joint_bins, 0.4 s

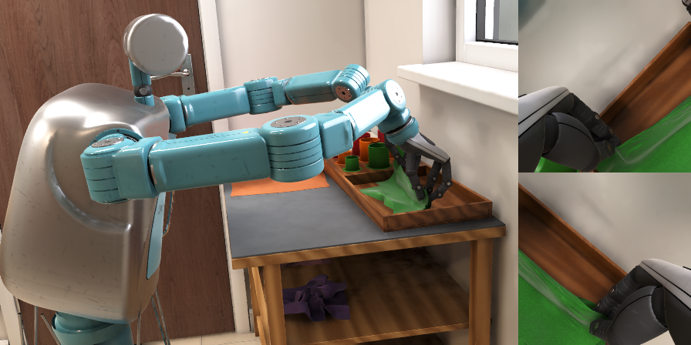R joints 117 17 -87 66 67 -76 54, 741 -95 49, -9 0 -100, 100 -3 -9, 0, tips 14 39 123, 22 51 126, 5 56 123. L joints 116 18 -84 70 61 -74 54, 749 87 69, 2 0 -100, -100 1 -2, 0, tips 13 -48 121, 22 -50 126, 3 -57 123. Torso joints 71. Base. Camera 359 -1169 442, 4 96 -28, 99 -7 -9

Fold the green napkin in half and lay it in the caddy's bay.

126 128 127 129 123 132 130 0 128 128 128 128 128 128 128 128 128 125 126 127 121 126 133 125 0 128 128 128 128 128 128 128 128 128 128 128 128 128
